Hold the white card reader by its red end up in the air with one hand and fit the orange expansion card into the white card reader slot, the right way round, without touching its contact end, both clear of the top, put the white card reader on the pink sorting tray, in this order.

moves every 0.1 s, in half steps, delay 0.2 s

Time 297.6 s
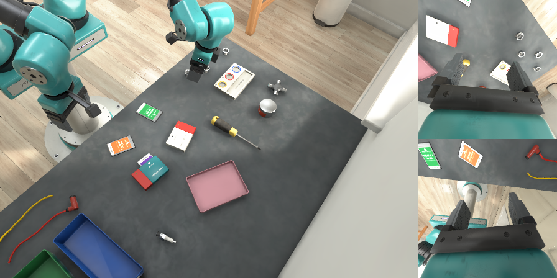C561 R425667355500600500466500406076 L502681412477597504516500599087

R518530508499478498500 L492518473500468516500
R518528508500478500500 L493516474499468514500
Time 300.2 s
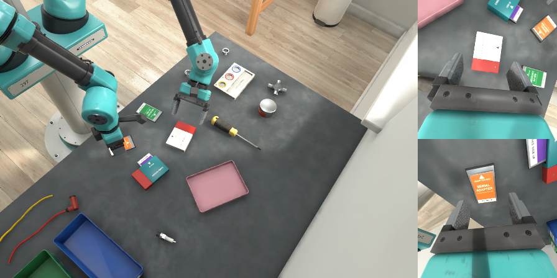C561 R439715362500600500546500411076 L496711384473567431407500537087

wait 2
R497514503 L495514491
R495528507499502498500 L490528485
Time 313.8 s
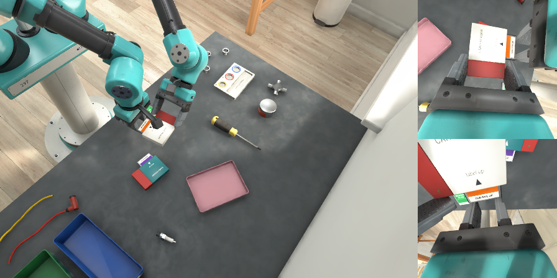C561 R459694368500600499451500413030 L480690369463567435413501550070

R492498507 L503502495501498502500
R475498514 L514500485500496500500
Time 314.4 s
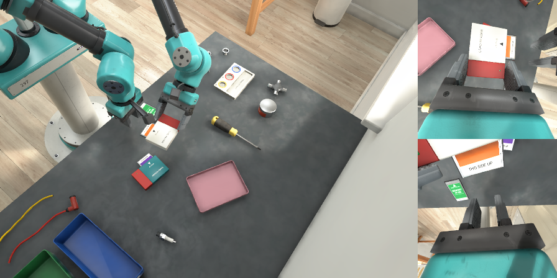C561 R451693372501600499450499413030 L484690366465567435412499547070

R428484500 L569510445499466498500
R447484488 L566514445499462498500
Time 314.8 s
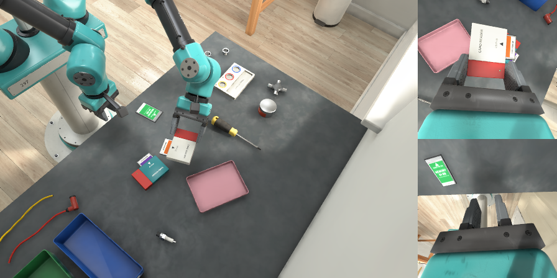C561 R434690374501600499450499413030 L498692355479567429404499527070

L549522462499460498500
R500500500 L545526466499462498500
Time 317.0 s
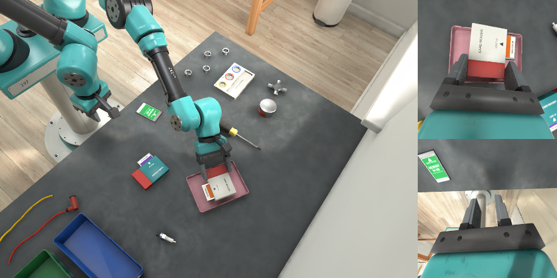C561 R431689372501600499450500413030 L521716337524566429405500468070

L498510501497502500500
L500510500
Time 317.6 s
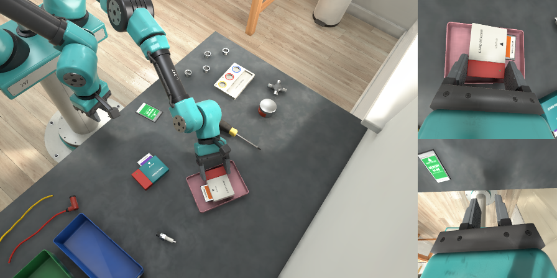C561 R431689372501600499450500413030 L521719337522565427405499470070

L500506500
L500506500
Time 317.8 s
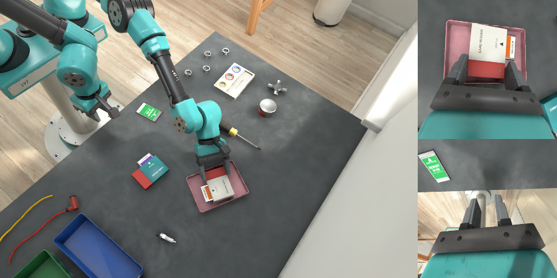C561 R431689372501600499450500413030 L521720337522565427405499470070

L500506500
L500506500
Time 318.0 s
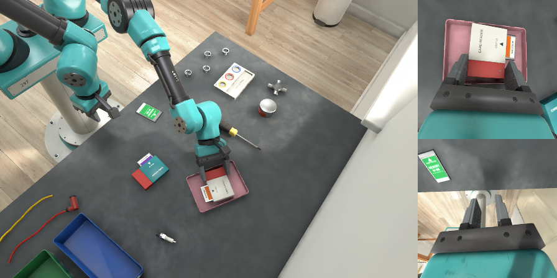C561 R431689372501600499450500413030 L521721337522565427405499470070

L500504500
L500504500
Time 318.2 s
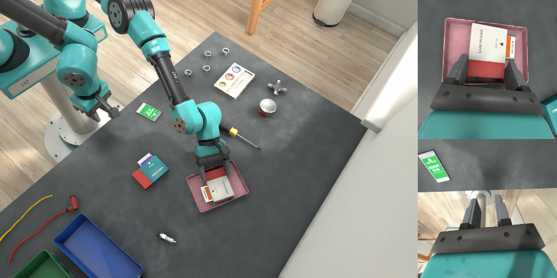C561 R431689372501600499450500413030 L521722337522565427405499470070

L500506500
L500500500
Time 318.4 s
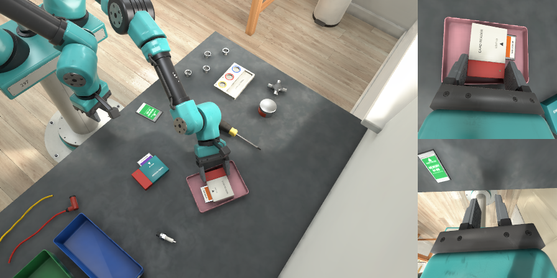C561 R431689372501600499450500413030 L521722337522565427405499470070

hold
hold
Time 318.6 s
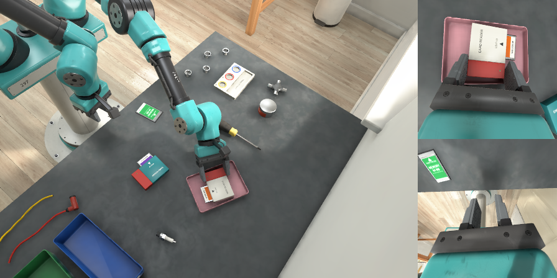C561 R431689372501600499450500413030 L521722337522565427405499470070

hold
hold
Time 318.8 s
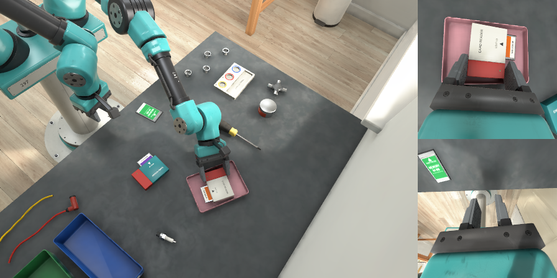C561 R431689372501600499450500413030 L521722337522565427405499470070

hold
L500500500500500500510
L500500500500500500506
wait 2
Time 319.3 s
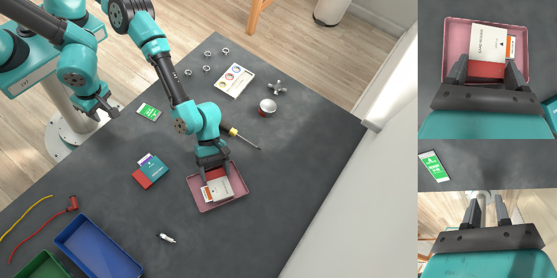C561 R431689372501600499450500413030 L521722337522565427405499470070

hold
L498490501
L498476504
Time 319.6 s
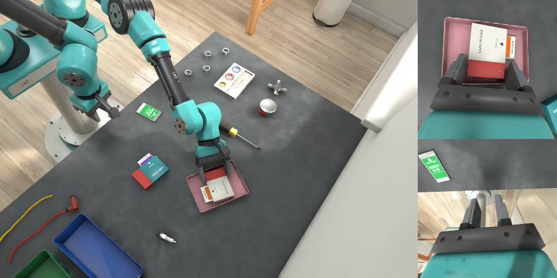C561 R431689372501600499450500413030 L521722337522565427405499470076

L496462511503500500500
L493450519
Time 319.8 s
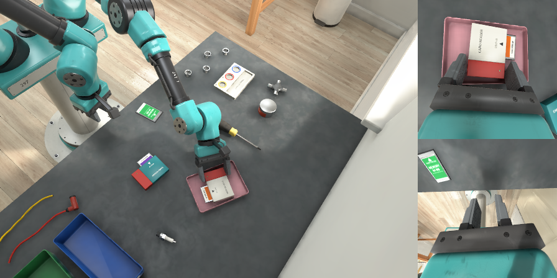C561 R431689372501600499450500413030 L521721337522565427405499470076

L488440535504500502500
L483436550505500503500
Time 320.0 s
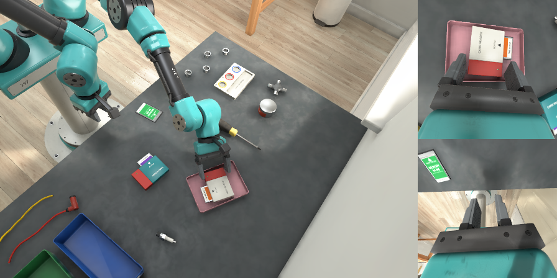C561 R431689372501600499450500413030 L520717338522566428405499470076

L478438560507500502500
L476444566507500502500
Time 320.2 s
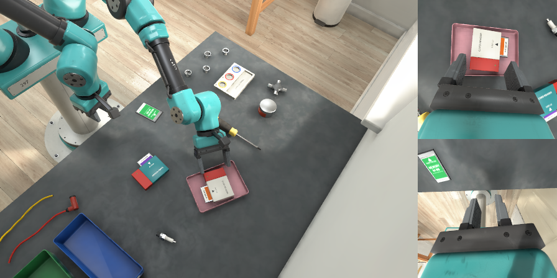C561 R431689372501600499450500413030 L519711342522566429405499470076

L479458558505500503500
L484470546
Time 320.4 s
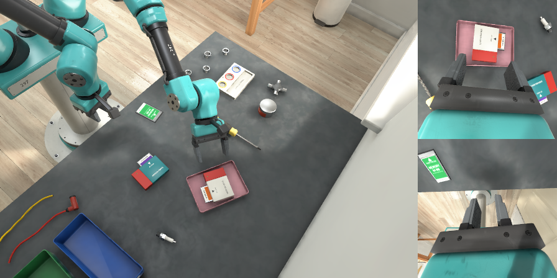C561 R431689372501600499450500413030 L517704348521568430405499470076

L490488525
L496496511
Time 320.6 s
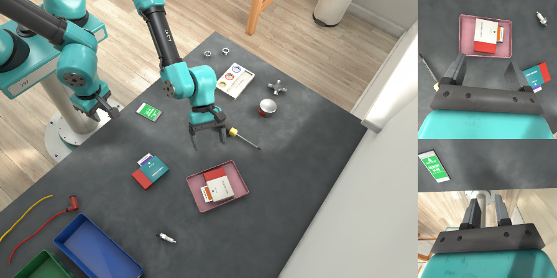C561 R431689372501600499450500413030 L514699355521570431405499470076

hold
hold
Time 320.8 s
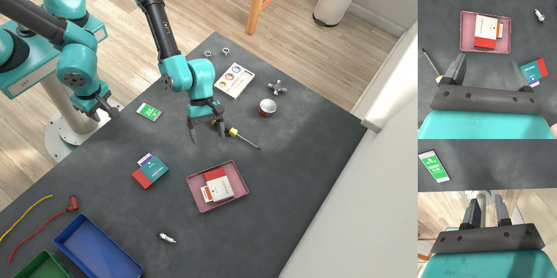C561 R431689372501600499450500413030 L513697358521570431405499470076

hold
hold
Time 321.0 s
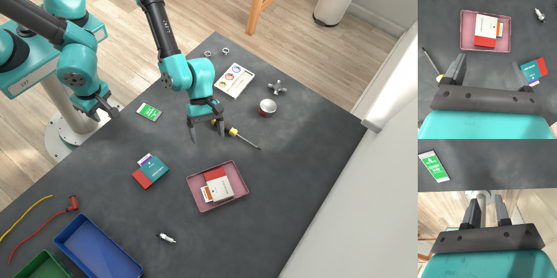C561 R431689372501600499450500413030 L513697358521570432405499470076

hold
hold
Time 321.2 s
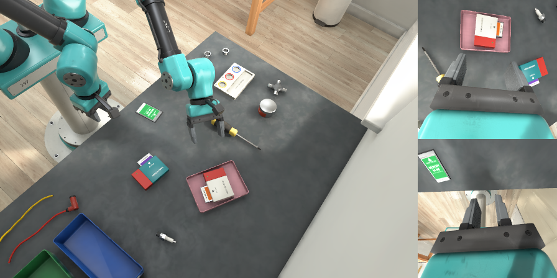C561 R431689372501600499450500413030 L513697358520570432405498470076

hold
hold
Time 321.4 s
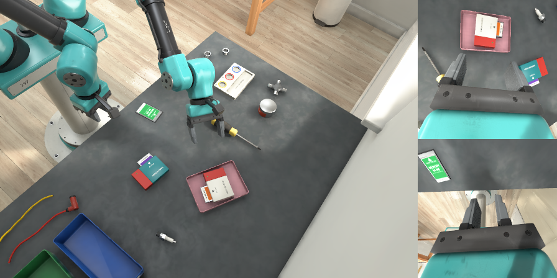C561 R431689372501600499450500413030 L513697358520570432405498470076

hold
hold
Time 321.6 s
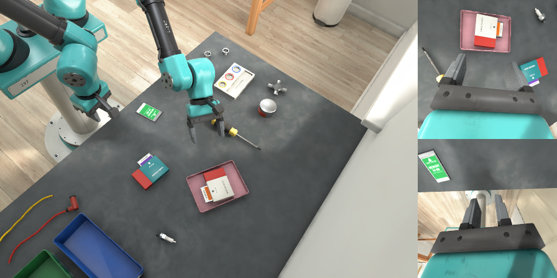C561 R431689372501600499450500413030 L513697358520570432405498470076

done
